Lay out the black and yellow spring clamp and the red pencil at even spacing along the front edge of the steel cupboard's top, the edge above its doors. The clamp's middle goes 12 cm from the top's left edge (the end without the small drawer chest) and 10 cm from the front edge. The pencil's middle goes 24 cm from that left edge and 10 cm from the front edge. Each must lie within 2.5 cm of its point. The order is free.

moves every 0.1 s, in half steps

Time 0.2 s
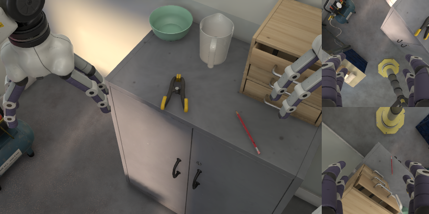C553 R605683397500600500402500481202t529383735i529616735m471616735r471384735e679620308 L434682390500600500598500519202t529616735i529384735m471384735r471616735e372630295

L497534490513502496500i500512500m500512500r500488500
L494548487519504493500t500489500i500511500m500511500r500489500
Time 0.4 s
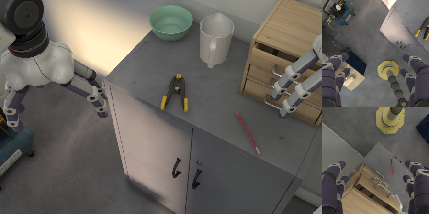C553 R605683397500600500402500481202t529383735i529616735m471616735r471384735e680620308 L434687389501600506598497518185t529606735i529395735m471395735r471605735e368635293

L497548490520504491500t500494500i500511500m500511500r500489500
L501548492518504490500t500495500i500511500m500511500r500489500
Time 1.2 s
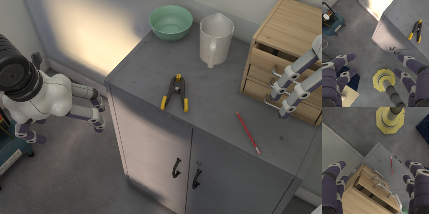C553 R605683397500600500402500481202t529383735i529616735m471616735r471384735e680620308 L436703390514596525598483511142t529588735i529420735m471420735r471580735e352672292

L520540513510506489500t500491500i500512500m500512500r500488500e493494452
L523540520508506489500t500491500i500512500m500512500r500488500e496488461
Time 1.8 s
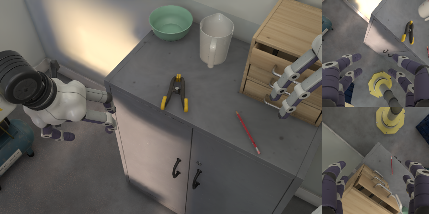C553 R605683397500600500402500481202t529383735i529616735m471616735r471384735e679619308 L447714399525592529596473503105t529570735i529439735m471439735r471561735e351677291

L527514522t500489500i500503500m500503500
L518508517t500500499i500502500m500502500r500498500e504534539
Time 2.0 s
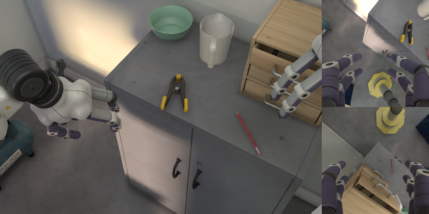C553 R605683397500600500402500481202t529383735i529616735m471616735r471384735e679619308 L450716401525592529596473502097t529564735i529441735m471441735r471559735e352682298

L516506514500502500500t500493499i500513498m500513498r500487498e506520531
L516506513t500495500i500501500m500501500r500499500
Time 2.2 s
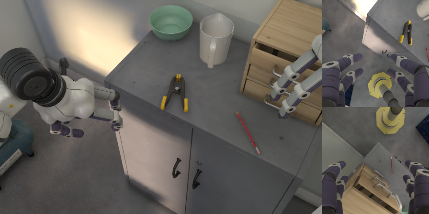C553 R605683397500600500402500481202t529383735i529616735m471616735r471384735e679620308 L451716402525592529596473502091t529563734i529446734m471446734r471554734e352684301

L516508514t500489499i500511498m500511498r500489498
L518506515t500497501i500494501m500494501r500506501e505476507
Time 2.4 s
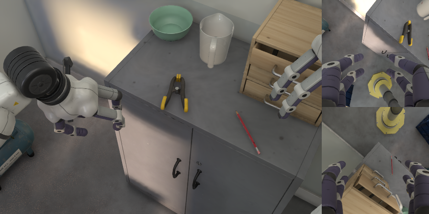C553 R605683397500600500402500481202t529383735i529616735m471616735r471384735e679620308 L453717404525593528596474502083t529557734i529448734m471448734r471552734e353682302

L522504517500502500500e510452503
L525506522500504502500t500502501
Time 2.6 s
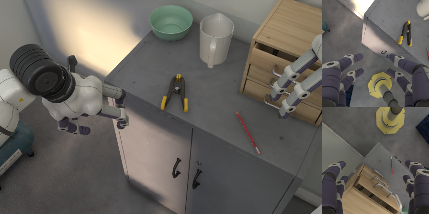C553 R604683397500600500402500481202t529383735i529616735m471616735r471384735e679619308 L455718406524593527597475501089t529558735i529443735m471443735r471557735e354675303

L529506522t500501500
L531506523500502500500
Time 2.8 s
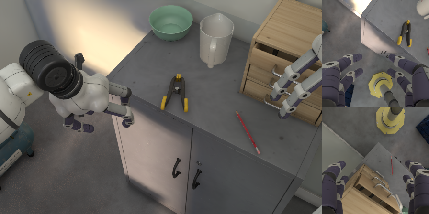C553 R605683397500600500402500481202t529383735i529616735m471616735r471384735e679620308 L459719408523594527597476500090t529558735i529442735m471442735r471558735e357665303

L532506529500504500500
L539506534500504502500
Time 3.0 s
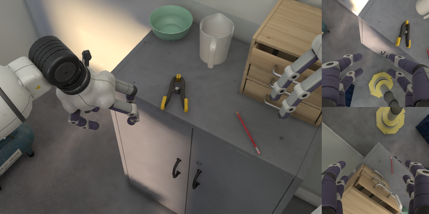C553 R605683397500600500402500481202t529383735i529616735m471616735r471384735e679620308 L463720411523594525597477499091t529558735i529442735m471442735r471558735e361656305

L543506537499504504500
L548506541497504504500
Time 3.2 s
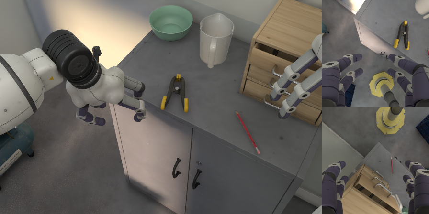C553 R605683397500600500402500481202t529383735i529616735m471616735r471384735e679620308 L468721415521595523598480497091t529558735i529442735m471442735r471558735e367647310

L554508546495504503500
L559508551495504505500
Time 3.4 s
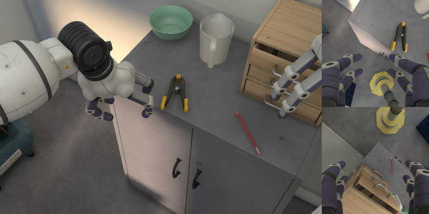C553 R605683397500600500402500481202t529383735i529616735m471616735r471384735e679620308 L474722420519596520598482496091t529558735i529442735m471442735r471558735e375638316

L565506554497504508500
L568504559495506507500
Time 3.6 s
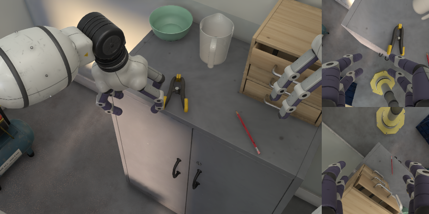C553 R605683397500600500402500481202t529383735i529616735m471616735r471384735e679620308 L481723426516597517599485495091t529558735i529442735m471442735r471558735e385630324

L570506559493506507500
L570508561493504507500
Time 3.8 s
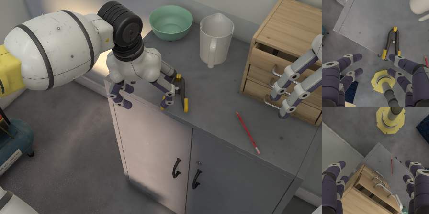C553 R605683397500600500402500481202t529383735i529616735m471616735r471384735e679620308 L489724432513598513599488493091t529558735i529442735m471442735r471558735e396625333

L574508561493506509500
L578508562490506511500
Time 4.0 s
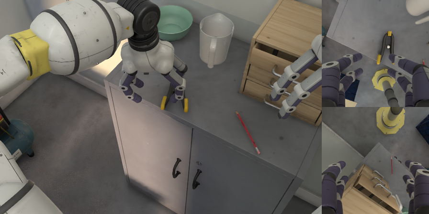C553 R605683397500600500402500481202t529383735i529616735m471616735r471384735e679620308 L497725439509599508599492491091t529558735i529442735m471442735r471558735e409622342

L576512562490504513500
L567514554492504513500e605510572
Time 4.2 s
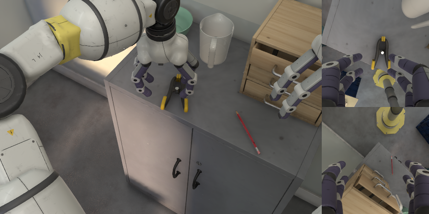C553 R605683397500600500402500481202t529383735i529616735m471616735r471384735e679620308 L505726445504600503599496490091t529558735i529442735m471442735r471558735e423621352

L555512540495504509500e572530563
L534508527497502506500e538530542
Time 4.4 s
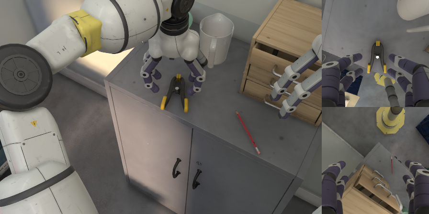C553 R605683397500600500402500481202t529383735i529616735m471616735r471384735e679619308 L510728449500600499599500488091t529558735i529442735m471442735r471558735e433624359

hold
L500498502
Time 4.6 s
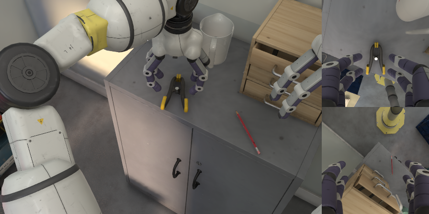C553 R605683397500600500402500481202t529383735i529616735m471616735r471384735e679620308 L511728450500600499599500488091t529558735i529442735m471442735r471558735e435626362

hold
hold
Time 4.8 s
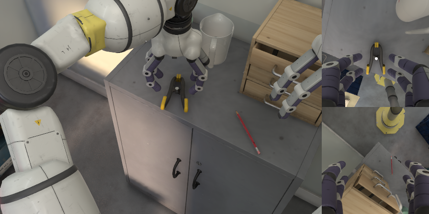C553 R605683397500600500402500481202t529383735i529616735m471616735r471384735e679620308 L511728449500600500599500488091t529558735i529442735m471442735r471558735e434626361

hold
L503516507e494520513
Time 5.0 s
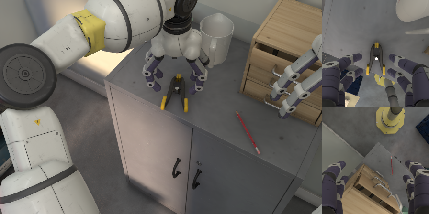C553 R605683397500600500402500481202t529383735i529616735m471616735r471384735e679620308 L511728450500600500599500488091t529558735i529442735m471442735r471558735e434626361

L506532511e490540525
L504546511500502500500e484550528
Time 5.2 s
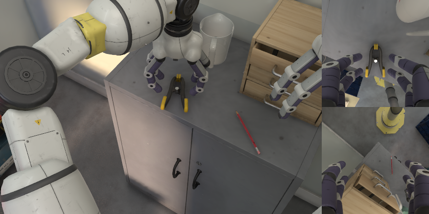C553 R605683397500600500402500481202t529383735i529616735m471616735r471384735e679619308 L512732451500600500599500488091t529558735i529442735m471442735r471558735e433630364

L501546504t500494500i500506500m500506500r500494500e480548523
R500498498 L500536500t500488500i500512500m500512500r500488500e484534516
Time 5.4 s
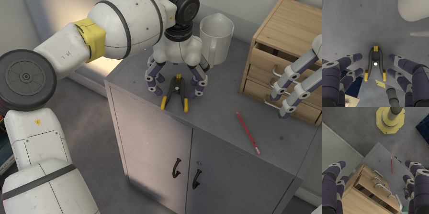C553 R605683397500600500402500481202t529383735i529616735m471616735r471384735e679620308 L512737451500600500599500488086t529555735i529444735m471444735r471556735e431635367

L500524500t500488500i500512500m500512500r500488500
L500510500t500487500i500512500m500512500r500488500
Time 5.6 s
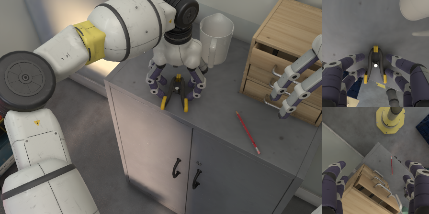C553 R605683397500600500402500481202t529383735i529616735m471616735r471384735e679620308 L512739451500600500599500487069t529547735i529452735m471452735r471548735e430637367

Lt500487500i500513500m500513500r500487500
Lt500487500i500513500m500513500r500487500
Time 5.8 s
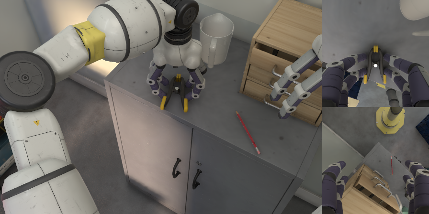C553 R605683397500600500402500481202t529383735i529616735m471616735r471384735e679620308 L512739451500600500599500487053t529538735i529460735m471456736r471544735e430637367

L500500500t500487500i500513500m500500499r500500499
Lt500500499i500507500r500501499
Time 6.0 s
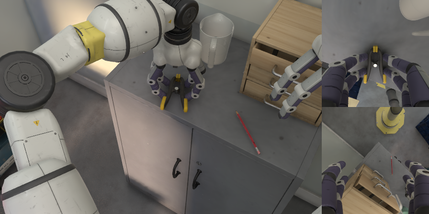C553 R605683397500600500402500481202t529383735i529616735m471616735r471384735e679620308 L512739451500600500599500487047t529535736i529462736m471455736r471544735e430637367

Lt500495498i500506498m500511497r500490497
Lt500491496i500513495m500519496r500483496
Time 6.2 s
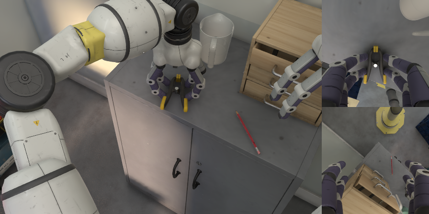C553 R605683397500600500402500481202t529383735i529616735m471616735r471384735e679620308 L512739451500600500599500487048t529537735i529464735m471456735r471543735e430637367

Lt500486496i500516494m500522495r500478495
L500496500
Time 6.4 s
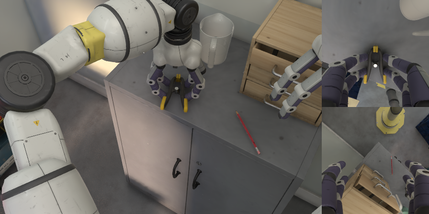C553 R605683397500600500402500481202t529383735i529616735m471616735r471384735e679620308 L512739451500600500599500487046t529536735i529464735m471457735r471543735e430637367

L500490500
L500484500i500516495r500480495
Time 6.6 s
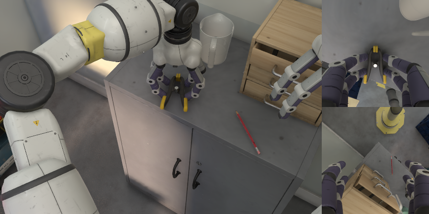C553 R605683397500600500402500481202t529383735i529616735m471616735r471384735e679620308 L512738451500600500599500488046t529536735i529464735m471457735r471542735e430637367

L500480500
L500478500
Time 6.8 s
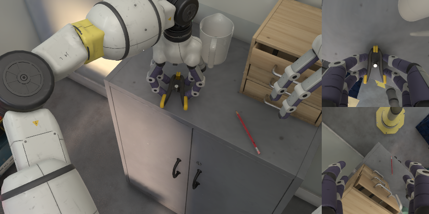C553 R605683397500600500402500481202t529383735i529616735m471616735r471384735e679620308 L512736451500600500599500488046t529536735i529464735m471457735r471542735e430636367

L500480500
L502488500
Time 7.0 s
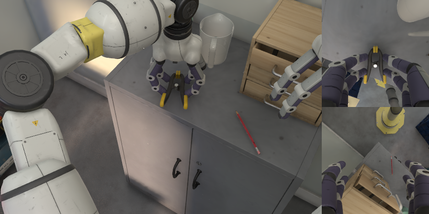C553 R605683397500600500402500481202t529383735i529616735m471616735r471384735e679620308 L512734451500600500599500488045t529535735i529464735m471457735r471542735e430635366

hold
hold
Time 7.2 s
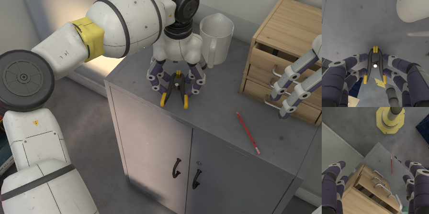C553 R605683397500600500402500481202t529383735i529616735m471616735r471384735e679620308 L512734451500600500599500487045t529535735i529464735m471457735r471542735e431635366

hold
L493484503
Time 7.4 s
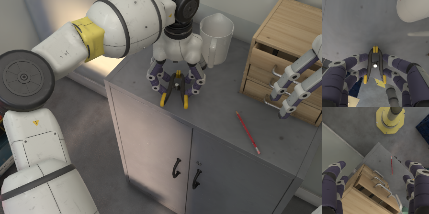C553 R605683397500600500402500481202t529383735i529616735m471616735r471384735e679620308 L512733451500600500599500487045t529535735i529464735m471457735r471542735e431635366

L486470512500504500500
L465466531500514500500
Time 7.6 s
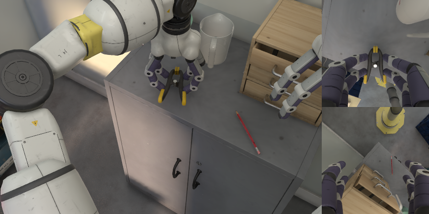C553 R605683397500600500402500481202t529383735i529616735m471616735r471384735e679620308 L510729453500600500599500485045t529535735i529464735m471457735r471542735e431634366

L442478550498524500500
L428492564498530500500e488532514
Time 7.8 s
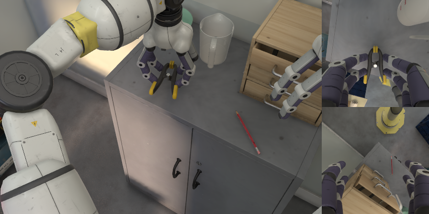C553 R605683397500600500402500481202t529383735i529616735m471616735r471384735e679620308 L502727459501600500597499474045t529535735i529464735m471457735r471542735e430636366

L426504566500534500500e489536519
L430516561502534502500e491536517
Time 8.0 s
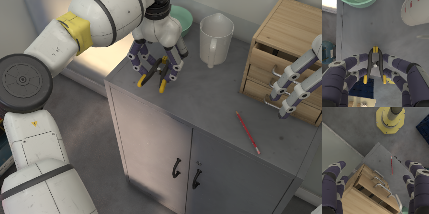C553 R605683397500600500402500481202t529383735i529616735m471616735r471384735e680619308 L494728466501600499592498462045t529535735i529464735m471457735r471542735e428640368

L435530557504530503500
L458544538504520503500
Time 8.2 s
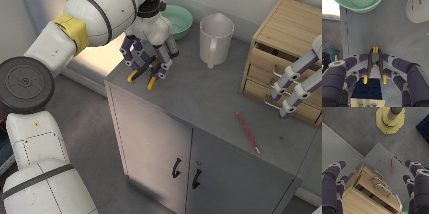C553 R605683397500600500402500481202t529383735i529616735m471616735r471384735e680619308 L488732472501600499588498452045t529535735i529464735m471457735r471542735e428645371

L479548519
L495538505504502503500
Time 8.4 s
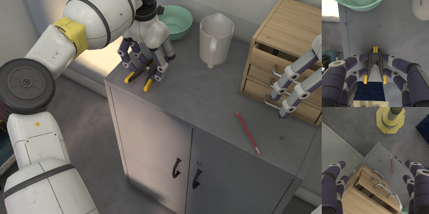C553 R605683397500600500402500481202t529383735i529616735m471616735r471384735e679620308 L486737473501600499587499450045t529535735i529464735m471457735r471542735e427647372

L500524502
hold
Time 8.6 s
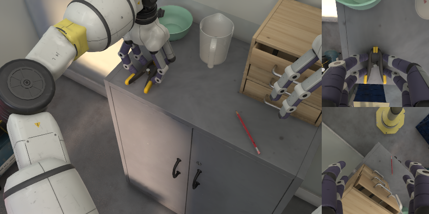C553 R605683397500600500402500481202t529383735i529616735m471616735r471384735e679620308 L487739474500600500587500450045t529535735i529464735m471457735r471542735e427648372

L500502500
hold
hold
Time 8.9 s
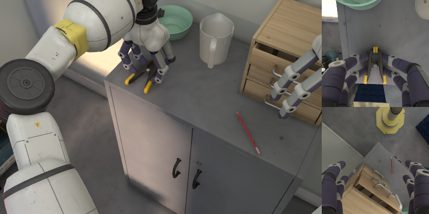C553 R605683397500600500402500481202t529383735i529616735m471616735r471384735e679620308 L486739474500600500587500450046t529536735i529464735m471457735r471542735e427648372

Lt500494498i500508498m500510498r500490498
Lt500499500i500501500m500501500r500499500
Lt500502500i500498500m500498500r500502500
L500500500t500504500i500496500m500496500r500504500
L500492500t500513500i500488500m500490500r500510500
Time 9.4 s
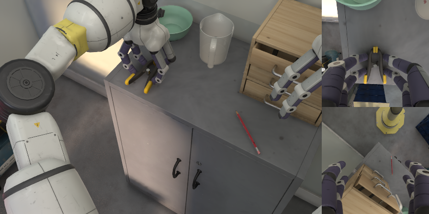C553 R605683397500600500402500481202t529383735i529616735m471616735r471384735e679620308 L486739474500600500587500450050t529538735i529462735m471455735r471544735e427648372

L500482500t500525499i500476499m500478499r500523499
L500464500t500520500i500480500m500484500r500516500
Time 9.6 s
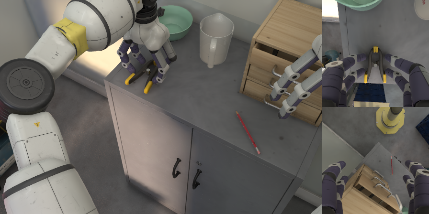C553 R605683397500600500402500481202t529383735i529616735m471616735r471384735e679620308 L486737474500600500587500450072t529549735i529452735m471447735r471553735e427647371

L500456500t500511500i500488500m500493500r500507500
L502458500
